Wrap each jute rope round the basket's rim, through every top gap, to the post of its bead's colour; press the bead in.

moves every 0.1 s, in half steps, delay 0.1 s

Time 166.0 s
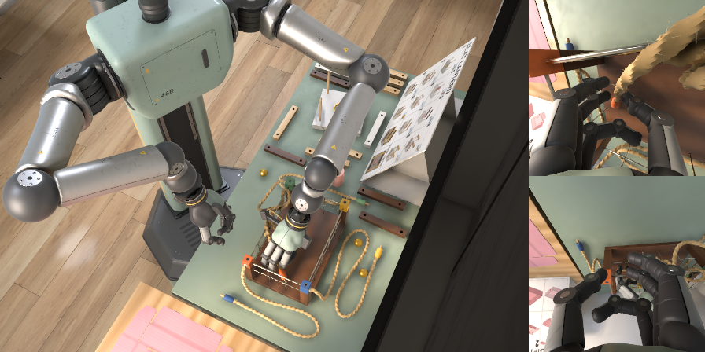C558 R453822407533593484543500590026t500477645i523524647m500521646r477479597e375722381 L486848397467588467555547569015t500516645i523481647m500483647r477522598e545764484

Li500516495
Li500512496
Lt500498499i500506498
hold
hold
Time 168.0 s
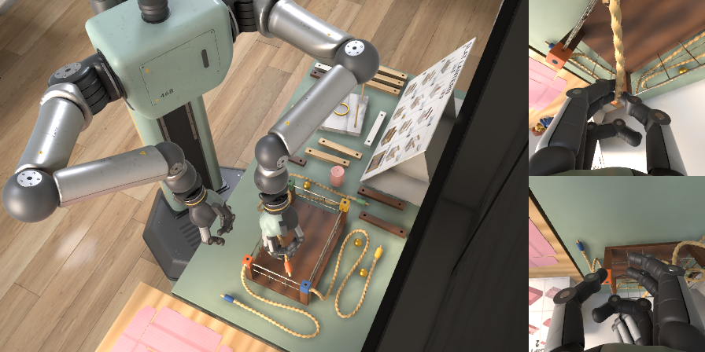C558 R453822407533593484543500590026t500477645i523524647m500521646r477479597e375722381 L492820391511591460596500527003t500512645i523499642m500491646r477522598e534735469

L497446466487500496500e489476495
L497444464487500496500
L497442464487500496500
L497446464487500496500
L499450466487500496500
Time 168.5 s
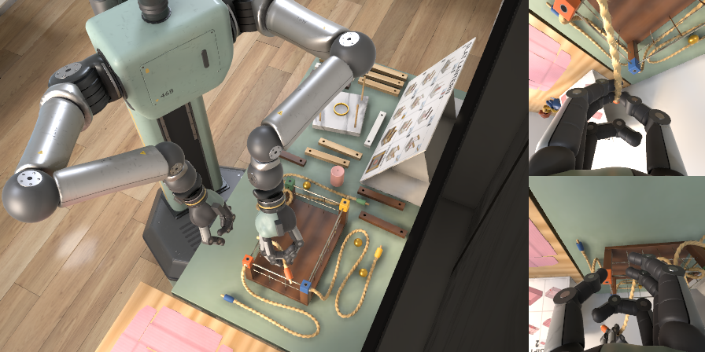C558 R453822407533593484543500590026t500477645i523524647m500521646r477479597e375722381 L491805381514585450596499526003t500512645i523499642m500491646r477522598e531728468

L499468481
hold
hold
hold
L501498504
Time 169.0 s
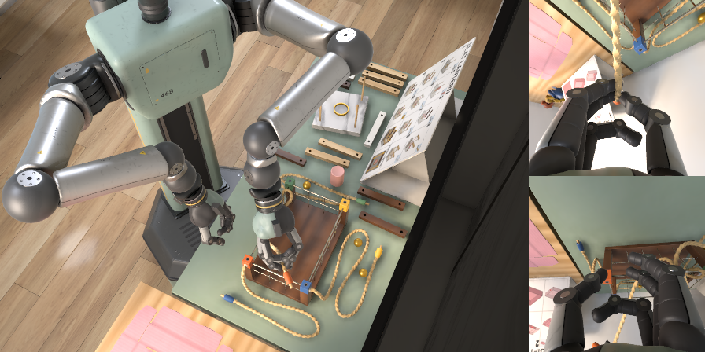C558 R453822407533593484543500590026t500477645i523524647m500521646r477479597e375722381 L491799375516582445596499526003t500512645i523499642m500491646r477522598e529726467

hold
L500498506
hold
hold
hold
